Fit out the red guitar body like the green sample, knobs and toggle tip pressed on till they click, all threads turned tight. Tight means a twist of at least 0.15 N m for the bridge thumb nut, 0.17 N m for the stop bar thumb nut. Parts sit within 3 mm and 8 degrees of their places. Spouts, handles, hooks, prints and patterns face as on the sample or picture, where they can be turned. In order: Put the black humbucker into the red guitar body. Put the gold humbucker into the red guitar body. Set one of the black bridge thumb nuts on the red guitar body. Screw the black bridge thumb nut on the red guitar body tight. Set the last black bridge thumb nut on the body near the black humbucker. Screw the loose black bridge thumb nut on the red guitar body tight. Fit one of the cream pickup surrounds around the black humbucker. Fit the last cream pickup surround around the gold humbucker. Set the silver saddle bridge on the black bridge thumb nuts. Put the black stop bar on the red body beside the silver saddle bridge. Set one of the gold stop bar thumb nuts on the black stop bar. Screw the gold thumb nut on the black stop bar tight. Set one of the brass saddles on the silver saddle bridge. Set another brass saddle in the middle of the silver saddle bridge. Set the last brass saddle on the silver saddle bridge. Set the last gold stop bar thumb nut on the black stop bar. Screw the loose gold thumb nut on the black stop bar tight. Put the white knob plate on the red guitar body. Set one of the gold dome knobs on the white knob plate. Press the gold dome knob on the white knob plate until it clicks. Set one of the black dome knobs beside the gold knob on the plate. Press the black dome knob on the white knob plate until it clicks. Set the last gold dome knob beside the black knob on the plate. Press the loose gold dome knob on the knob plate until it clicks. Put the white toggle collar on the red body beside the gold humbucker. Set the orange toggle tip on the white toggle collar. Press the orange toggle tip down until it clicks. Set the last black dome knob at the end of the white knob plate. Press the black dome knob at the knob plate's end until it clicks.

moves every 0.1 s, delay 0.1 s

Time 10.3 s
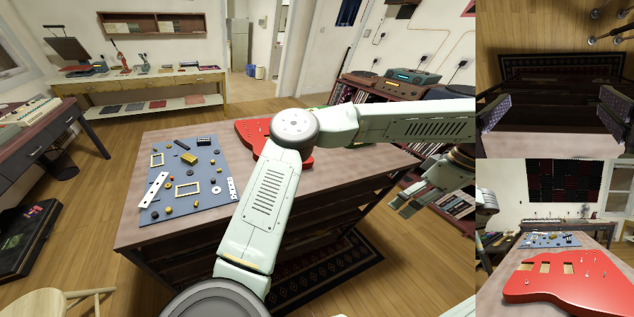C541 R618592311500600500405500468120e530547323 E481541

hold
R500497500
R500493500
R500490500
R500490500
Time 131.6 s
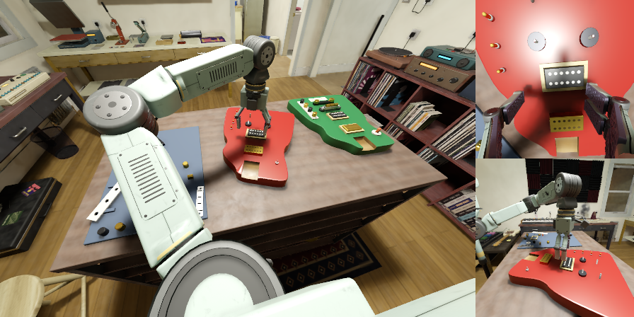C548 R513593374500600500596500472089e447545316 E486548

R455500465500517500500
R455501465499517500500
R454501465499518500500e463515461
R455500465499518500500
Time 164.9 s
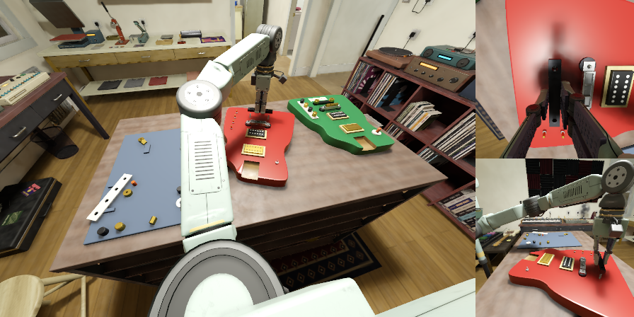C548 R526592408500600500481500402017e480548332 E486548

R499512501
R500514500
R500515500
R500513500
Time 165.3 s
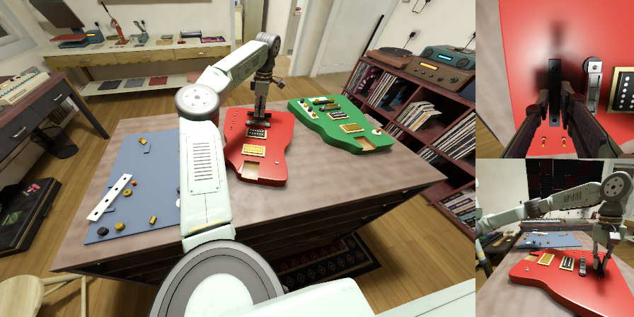C548 R526598409500600500481500402017e479551333 E486548

R500509500
R500504499
R500502499
hold
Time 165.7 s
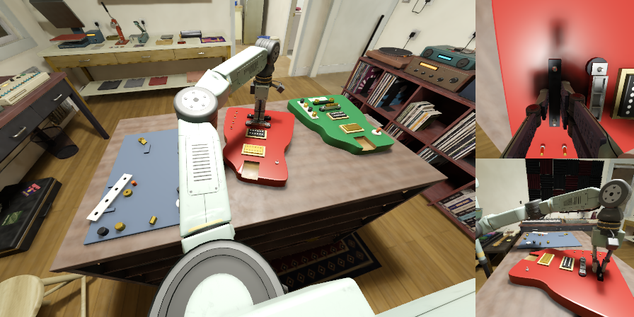C548 R526601409500600500481500402017e477552333 E486548

hold
R500502500500500500510
R500502500500500500508
hold
hold
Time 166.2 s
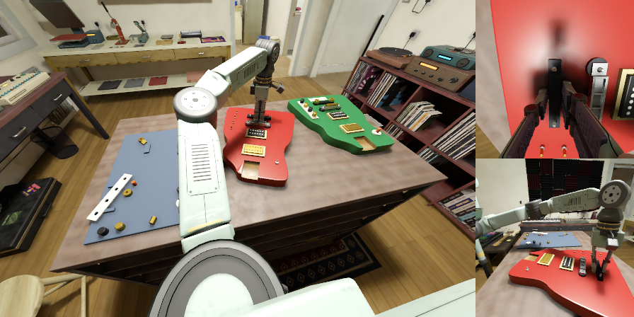C548 R526601409500600500481500402024e477552333 E486548

R500498500
R500494500
R500487500
R500480500
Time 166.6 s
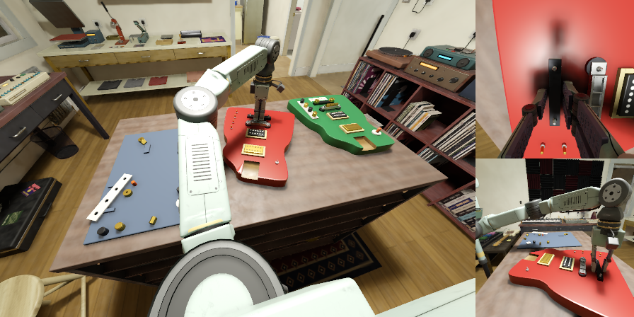C548 R526599409500600500481500402025e477552333 E486548

R496479499500497500500
R489487497500492500500
R480495496499487500500
R473499494500484500500
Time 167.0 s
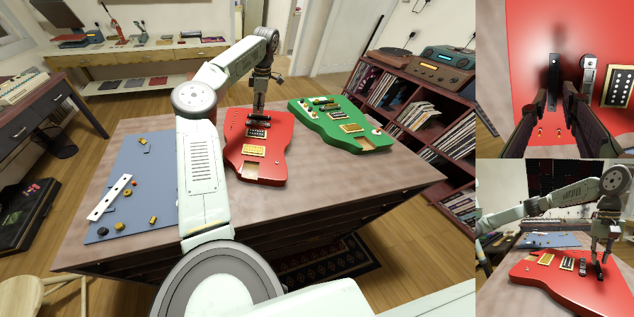C548 R523593408500600500488500401025e477549332 E486548

R470500493500481500500
R469500492500481500500
R469500493499481500507
R469500493499481500500e478493488
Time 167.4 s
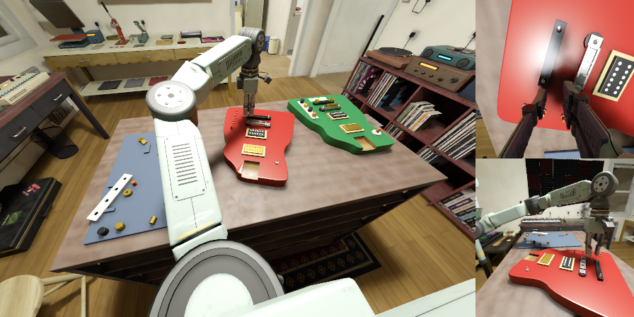C548 R511593405500600500515500401025e467547328 E486548

R469500493500480500500
R469499493500480500500
R469500493500481500500
R469501493500481500500
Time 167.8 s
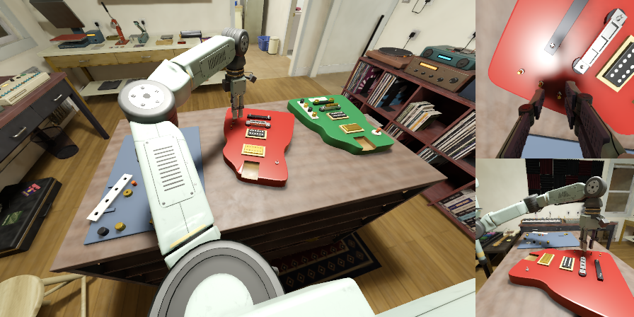C548 R497593402500600500543500409032e457545323 E486548

R469500493500481500500
R469500493499480500500
R469500492499481500500
R469500492500481500500
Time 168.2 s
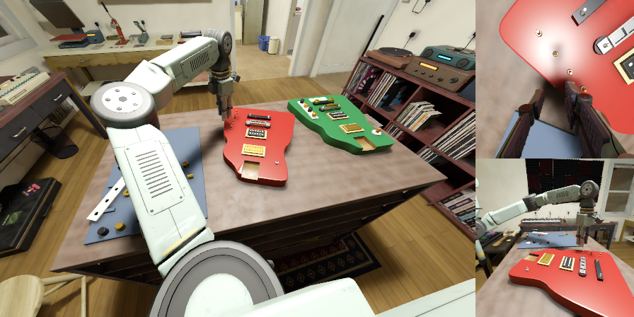C548 R485593399500600500566500425032e450543318 E486548

R469499493500480500500
R469500493500480500500
R469500493500481500500
R469500493500481500500
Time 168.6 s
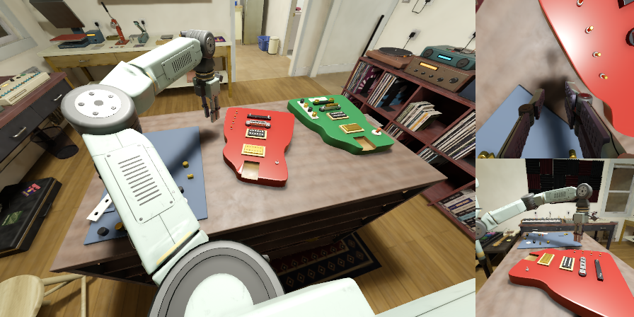C548 R471593396500600500584500446032e443542312 E486548

R470500493500481500500e486506490
R469500493500480500500e485508490
R469501493500481500500
R469500493499481500500
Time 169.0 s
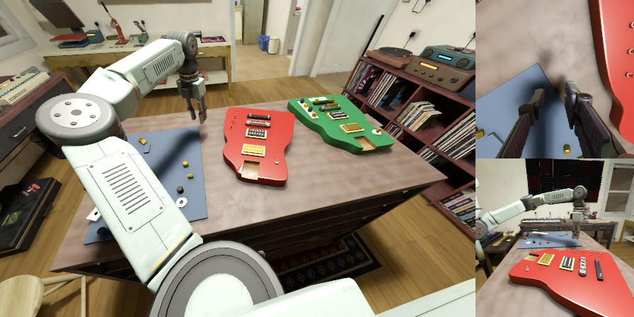C548 R459593393500600501596500472032e437543307 E486548

R469500492499480500500
R469499493500480501500
R469500492500481501500
R469500492500481500500
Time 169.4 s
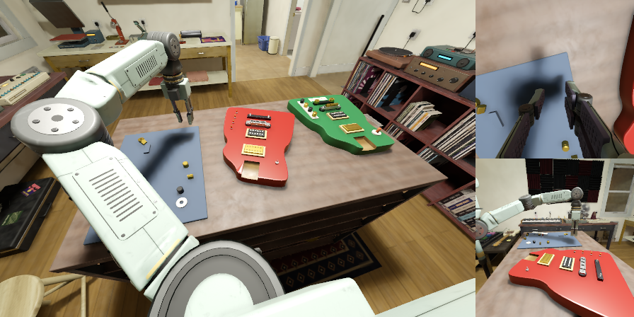C548 R446593390500600500600500500032e433543302 E486548

R469500493500481500500
R469500493500480500500
R469500493500480500500
R469500493500481500500
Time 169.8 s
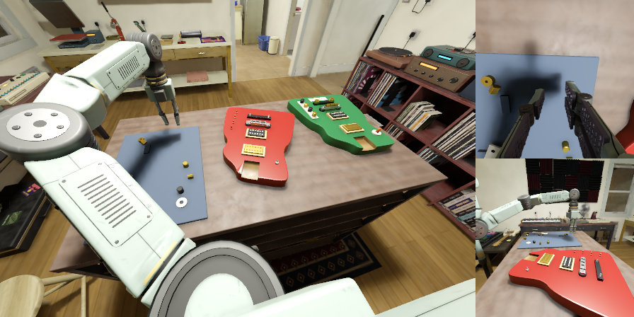C548 R433593387500600500596500528032e430542298 E486548

R468500493500481500500
R469501492500481500500
R469505492500480501500
R468510492500480501500
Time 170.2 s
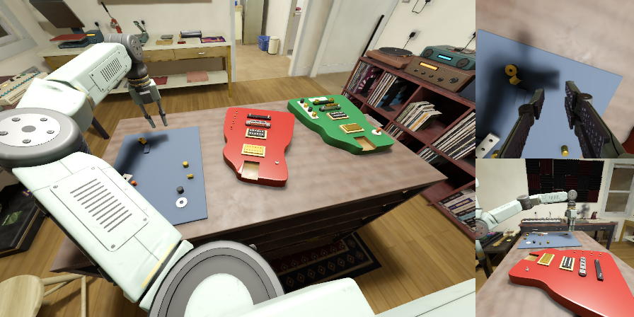C548 R420593384500600500585499553032e427543295 E486548

R470514493500481500500
R469515493500481500500
R469512493500481500500
R471506493500482500500
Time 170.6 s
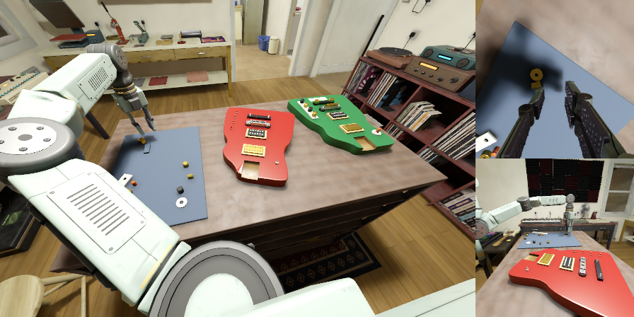C548 R407598381500600500566500575032e425545293 E486548

R477503494500485500500
R486501497500491501500
R493500499500496501500
hold
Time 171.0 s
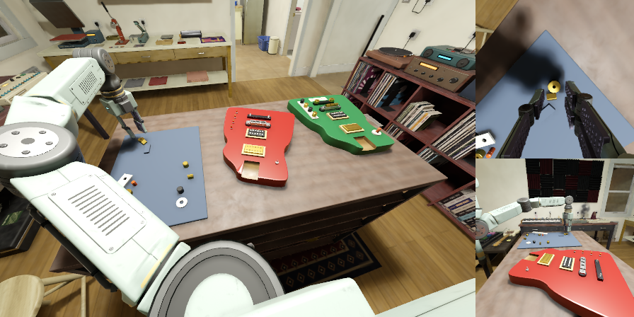C548 R399600379500600500552500586032e424547292 E486548

hold
R501500500500500500500
hold
hold
R501502500
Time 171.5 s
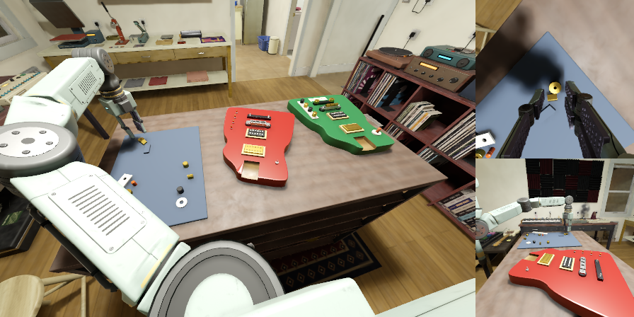C548 R398600379500600500551500586032e424547292 E486548

R502507500
R501513500
R500517500
R500518500
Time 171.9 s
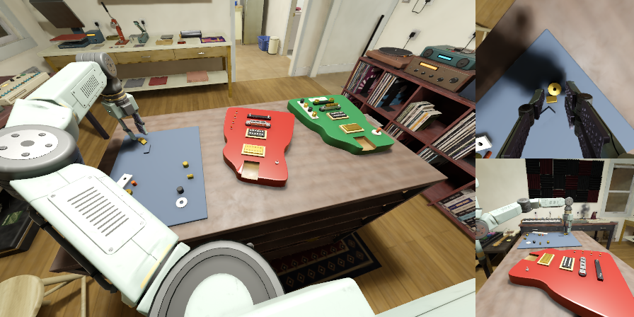C548 R399603379500600500551500586032e423548292 E486548

R500515500
R499509500
R500504500
hold
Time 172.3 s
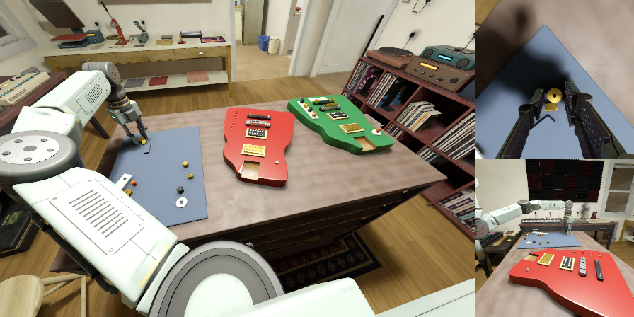C548 R399608379500600500551500586032e422551291 E486548

hold
R499500500
R499500500500500500468
R500500500
hold
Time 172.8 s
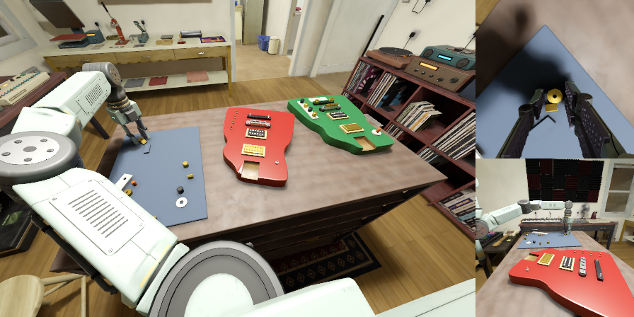C548 R399609379500600500551500586031e422551291 E486548

hold
hold
hold
hold
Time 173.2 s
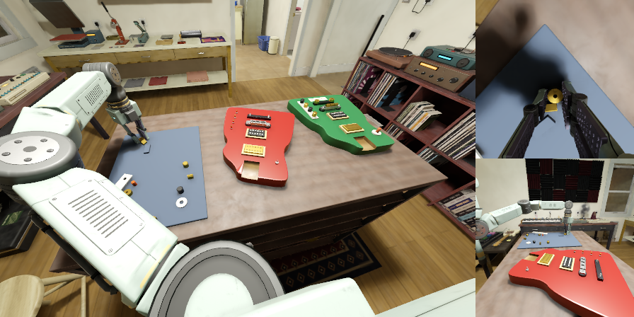C548 R399609379500600500551500586022e422551291 E486548

hold
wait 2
R500496500
R500491500
R501479500
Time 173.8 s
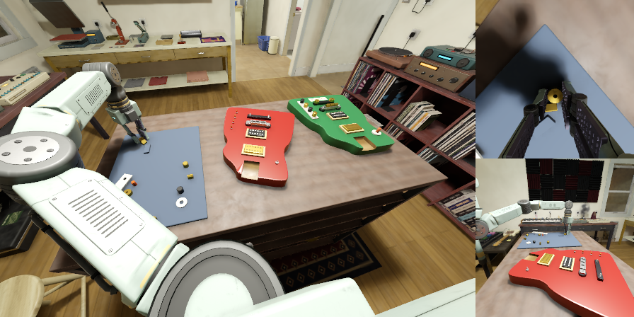C548 R399608379500600500551500586022e422551291 E486548

R503469501500499500500
R513464503500497500500
R526467505500494500500
R542476508500491500500
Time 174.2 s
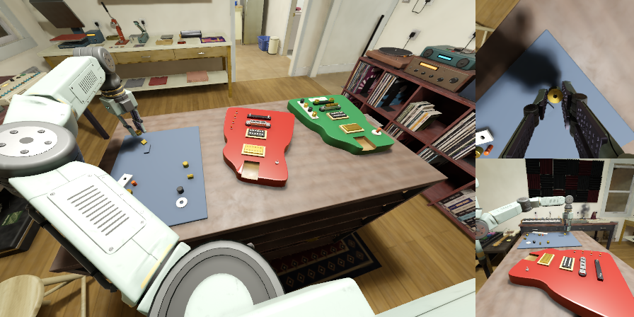C548 R401597379500600500549500587022e424546292 E486548

R551488510499489500500
R556496512499488500500e507497507
R556499512500488499500
R557500512500488499500e506503511
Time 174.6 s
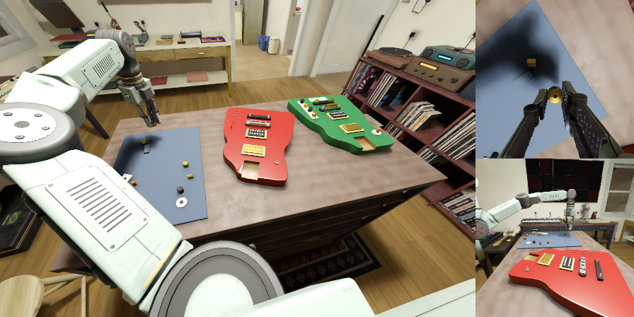C548 R420590383499600500536501593022e428540294 E486548

R556500511500488499500e508503515
R558500512500487500500e511502516
R556500512500487500500
R557499512500488500500e516502520
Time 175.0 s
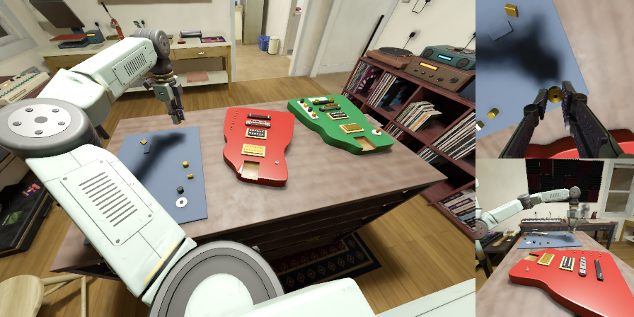C548 R444591388500600500519500598022e431541299 E486548

R557500511500488499500e516506522
R555501511500488499500e519503521
R556500512500487499500e524499522
R557500512500487500500e527498522
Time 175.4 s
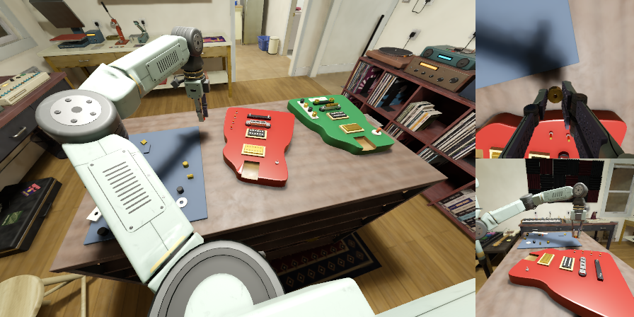C548 R467590393500600500502500600022e439542308 E486548

R556500512501488500500
R557500512501488500500
R557500512500488500500
R555500511500488500500
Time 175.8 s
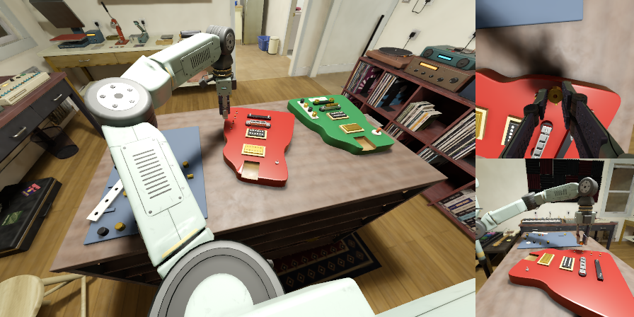C548 R491591398500600500483500599022e451541318 E486548

R556500511501487500500
R556499511501487500500
R556499511500488499500
R555500511500489499500
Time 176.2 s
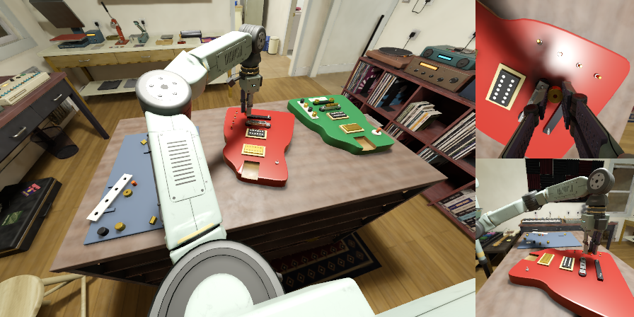C548 R514590402499600500466500594022e468541326 E486548

R549501511501490500500
R534500507501492500500
R519500504
R507500502500498500500
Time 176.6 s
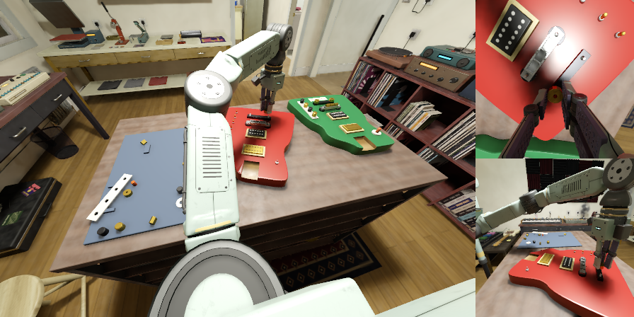C548 R534591406500600500453500588022e486544331 E486548

hold
hold
hold
R500501500501500498500
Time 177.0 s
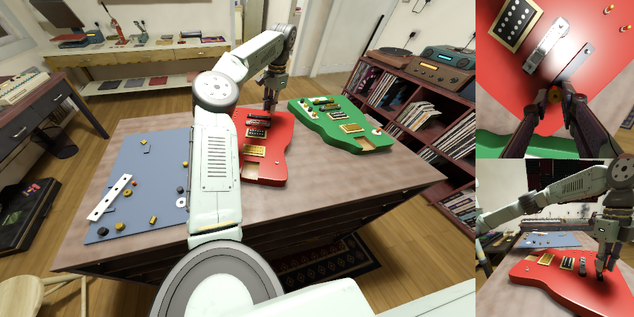C548 R536591407500600500451500587022e488544332 E486548

R501504499502500497500
R500508499502500497500
R501510500501500498500
R501511500
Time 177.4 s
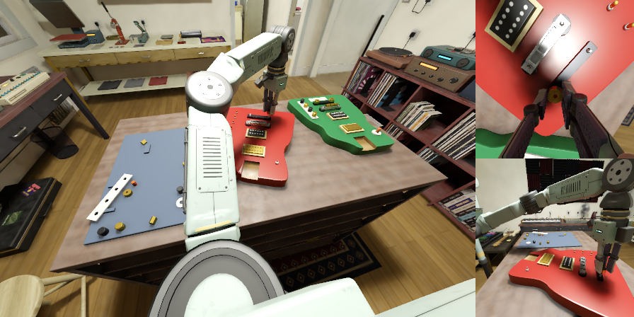C548 R537592407503600502451500587022e485544332 E486548

R501511500
R499509500
R499508500
hold
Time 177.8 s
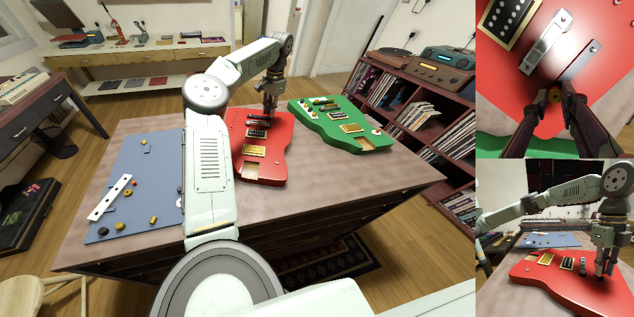C548 R537595407504600503451499587022e483545332 E486548

hold
R499506500
R499503500
R499496500
R499489500
R500486500
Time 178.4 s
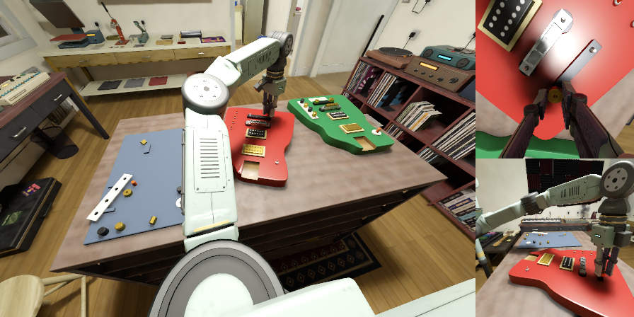C548 R537595407503600502451500587022e483545332 E486548

R501490500
R501496500
R500499500
hold
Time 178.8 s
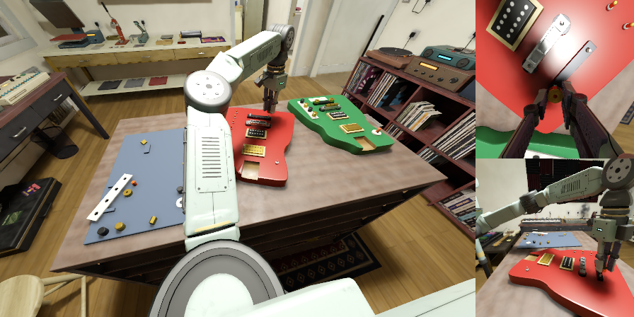C548 R537591407503600502451500587022e485543331 E486548

hold
R500502500
R500504500
R500507500
R500509500
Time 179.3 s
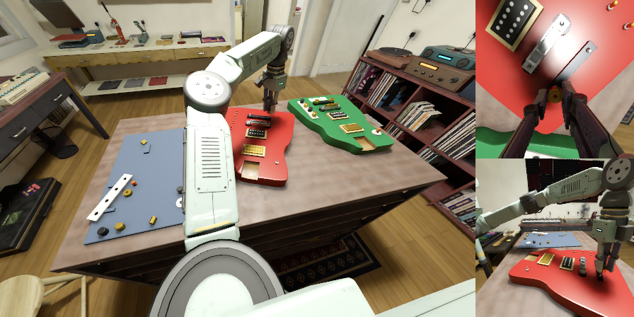C548 R537591407503600502451500587022e484544331 E486548

R500508500
R499505500
R499502500
hold
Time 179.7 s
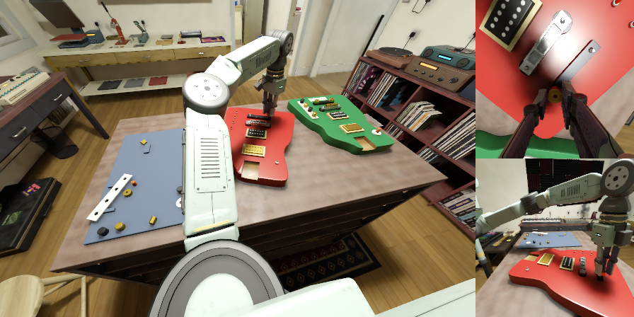C548 R537594407503600502451500587022e483545332 E486548

hold
R500501500
hold
R500503500
R500505500
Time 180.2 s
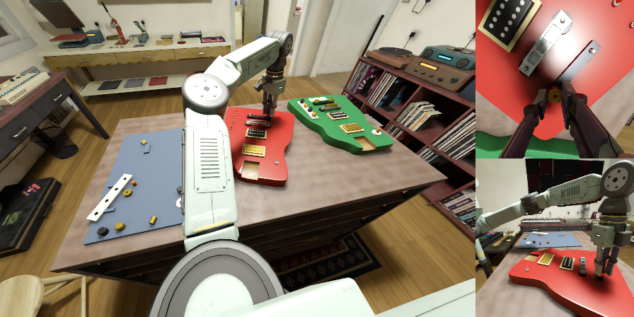C548 R536595407503600502451500587022e483545332 E486548

R500506500
R500505500
R500503500
hold
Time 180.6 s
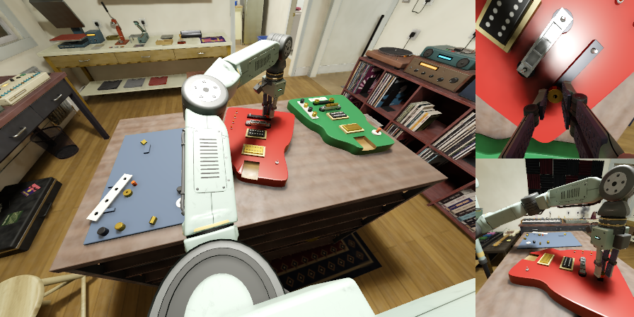C548 R536597407503600502451500587022e483546332 E486548

hold
hold
R499502500500504500500
R499502500501523500500
R499502500502543501500
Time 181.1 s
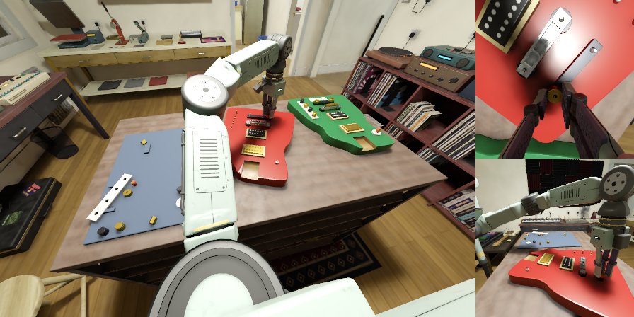C548 R536597407504600502456500590022e483546332 E486548

R499502500502553501500
R500502501502557501500
R500502501503557501500
R500502501503557501500
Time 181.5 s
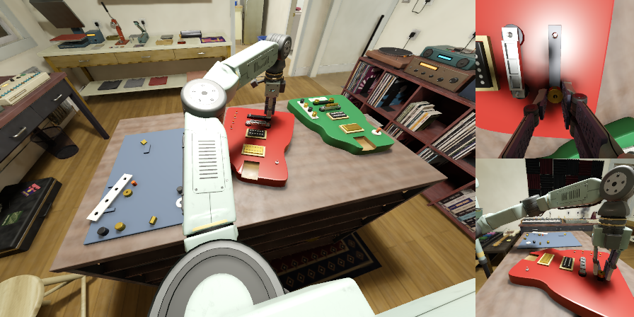C548 R536597407504600501528498596022e482548333 E486548

R500502501503558501500
R500502501503558501500
R500502501503557501500
R500502501503557501500
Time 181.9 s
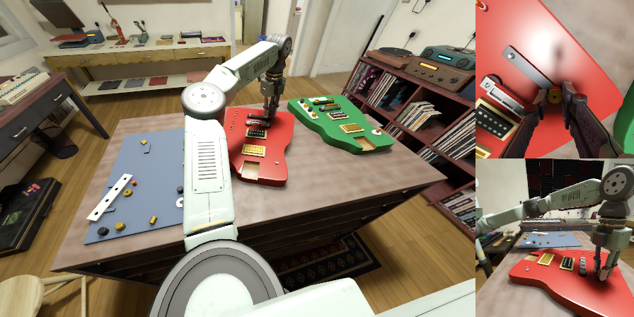C548 R536597407503600501589496545022e482550333 E486548

R500501501503557501500
R500501501503557501500
R501501500502557501500
R501501500502557501500
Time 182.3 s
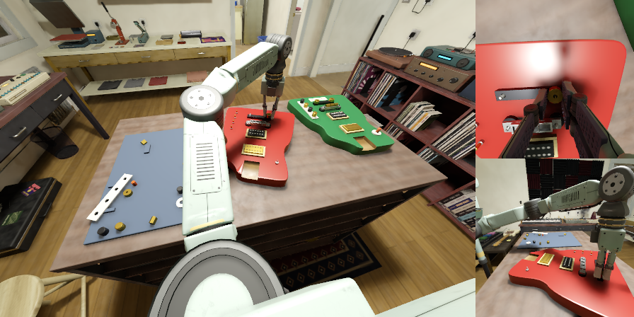C548 R536597407504600502594497466022e481552334 E486548

R501501500502556501500
R501501500502557501500
R501501500502557501500
R501501500503557501500
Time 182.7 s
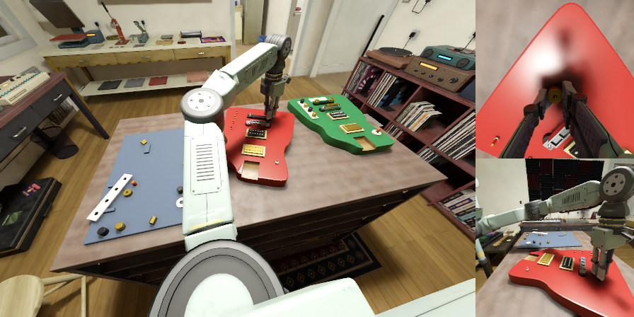C548 R536597407504600502540500408022e481553334 E486548

R501501500503556502500
R500501499503556502500
R500501499502557501500
R500500499502556501500
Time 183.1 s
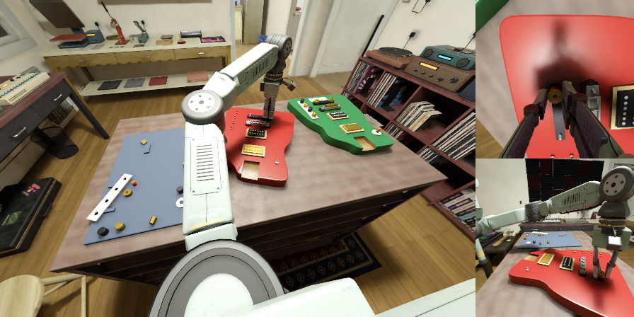C548 R536597407503600502461503408022e481555334 E486548

R500500499502555501500
R500500499503556501500
R500500499502557501500
R500500499502557501500
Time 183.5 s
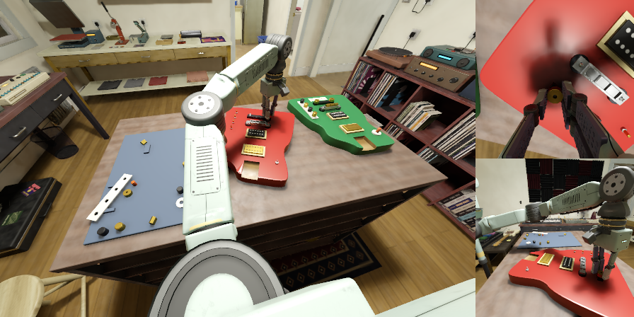C548 R536597407504600502407504463022e481556335 E486548

R500500500502558501500
R499500500502554501500
R499500500502534501500
R499500500501512501500
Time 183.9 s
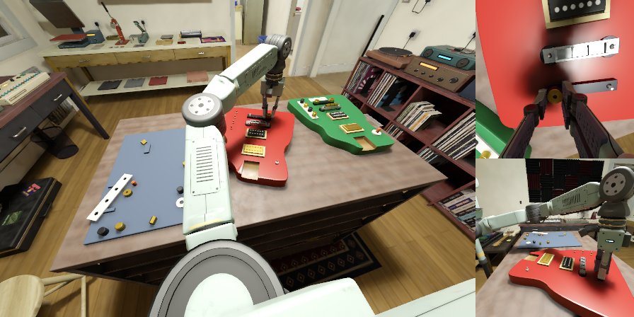C548 R536597407504600502408503539022e481557335 E486548

hold
hold
R499500500500500500510
R499500500500500500508
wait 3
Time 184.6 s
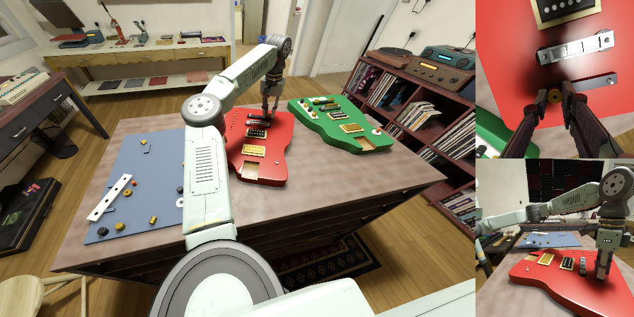C548 R536597407504600502410503543022e481557335 E486548

hold
hold
R501500500
R501500500500496500500
